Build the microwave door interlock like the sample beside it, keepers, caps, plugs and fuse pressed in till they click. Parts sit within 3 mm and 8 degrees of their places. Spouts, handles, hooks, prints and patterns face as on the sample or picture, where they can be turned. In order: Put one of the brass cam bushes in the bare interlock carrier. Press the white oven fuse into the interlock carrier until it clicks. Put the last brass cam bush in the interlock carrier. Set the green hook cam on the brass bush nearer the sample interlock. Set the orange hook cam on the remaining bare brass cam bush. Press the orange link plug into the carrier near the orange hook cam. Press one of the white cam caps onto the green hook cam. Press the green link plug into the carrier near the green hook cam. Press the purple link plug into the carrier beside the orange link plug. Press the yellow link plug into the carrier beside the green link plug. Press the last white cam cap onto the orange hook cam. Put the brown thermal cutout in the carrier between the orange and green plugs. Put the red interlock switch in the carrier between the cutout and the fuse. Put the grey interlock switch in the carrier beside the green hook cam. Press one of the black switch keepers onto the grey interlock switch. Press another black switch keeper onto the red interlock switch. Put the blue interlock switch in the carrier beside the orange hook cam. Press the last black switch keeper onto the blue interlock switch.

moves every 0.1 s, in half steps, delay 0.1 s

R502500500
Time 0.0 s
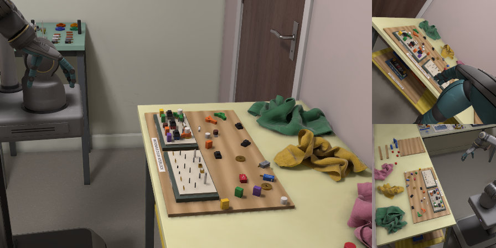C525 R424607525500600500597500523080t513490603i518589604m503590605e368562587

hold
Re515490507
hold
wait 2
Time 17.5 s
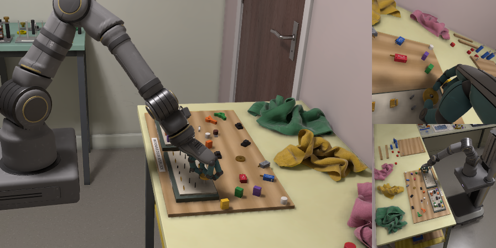C525 R521659506509598518582503443012t515522591i515556592m505538552e440563537

R502514500
R502514500
R500514500
R500512498
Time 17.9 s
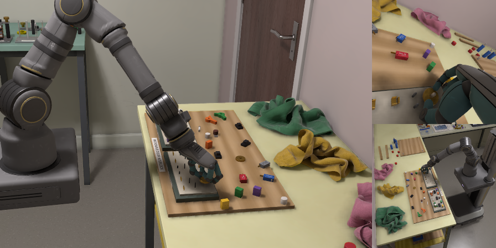C525 R521662506509598518582503443012t515522591i515556592m505538552e441563535

R500512498
hold
hold
hold
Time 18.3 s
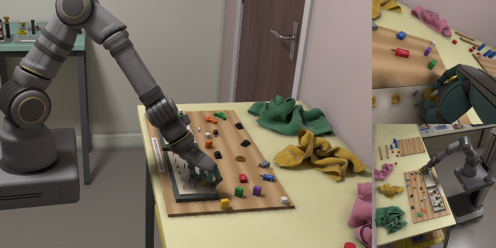C525 R521663506509598518582503443012t515522591i515556592m505538552e442563533

hold
Rt500506498i500494498
Rt499500500i500499500
Rt500499500i500501500
Rt500498500i500502500
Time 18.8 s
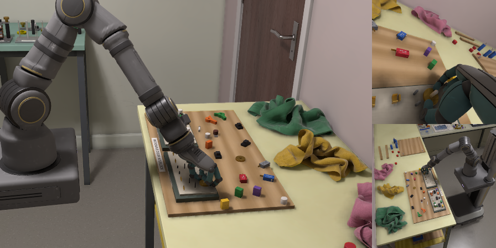C525 R521663506509598518582503443013t515521591i515557592m505538552e442563533

Rt500497500i500503500
Rt500496500i500503500
Rt499496500i499504500m500499504
Rm500500505
Rm500500506
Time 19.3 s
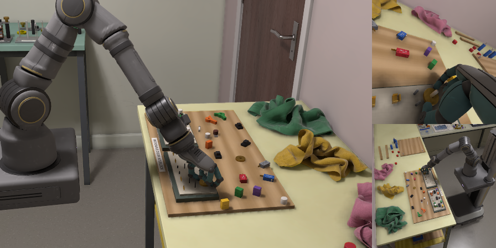C525 R521663506509598518582503443019t514517591i514561592m505537555e442563533

Rm500500505
Rm500500504
R500500500m500499503
R502488500
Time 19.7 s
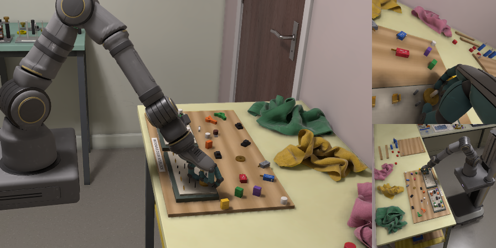C525 R521663506509598518582503443020t514516591i514561592m505537561e442563533

R502466500
R501448506498492500500m500500501
R500448518496478502500
R501458532496466502500
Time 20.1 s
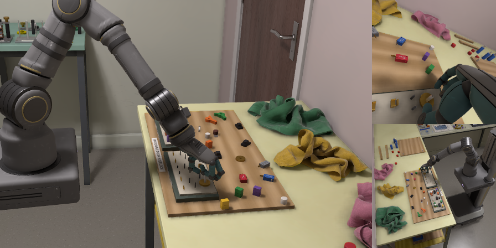C525 R521656507508598518585502447020t514516591i514561592m505536562e438562537

R503472546496460502500
R502480558496458500500
R502488564496456500500
R502492564498456500500
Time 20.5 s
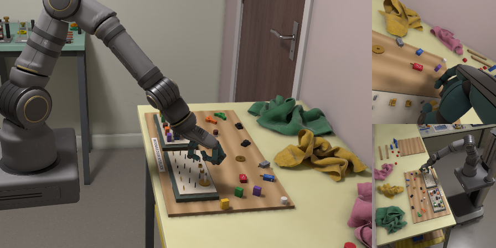C525 R521652516503599516595502470020t514516591i514561592m505536562e434559533

R502494564498458500500
R503496566498458500500
R503498566496458500500
R503498566496456500500
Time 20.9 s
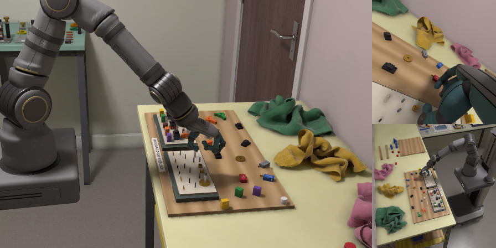C525 R521652528499599514600502496020t514516591i514561592m505536562e434558531

R501500566496456500500
R501498566498456498500
R501500566498458498500
R502498564498458498500
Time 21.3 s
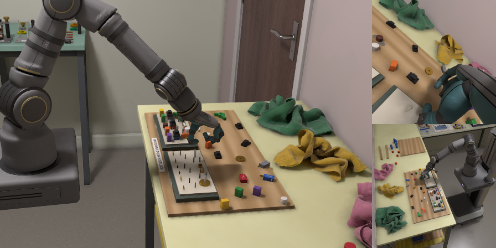C525 R521651540496599511597501522020t514516591i514561592m505536562e435559532

R502500564496458498500
R502500564496456498500
R501500566498456498500
R501500566498458498500
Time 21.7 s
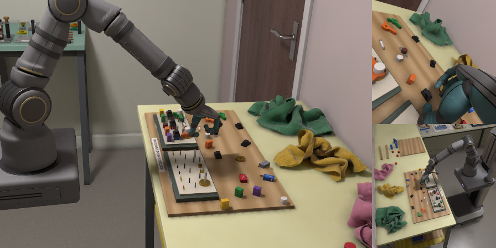C525 R521652552494600507588502547020t514516591i514561592m505536562e438561534

R501500566498458498500
R501500566498458498500
R501498566498456496500e518518522
R500498564500458496500
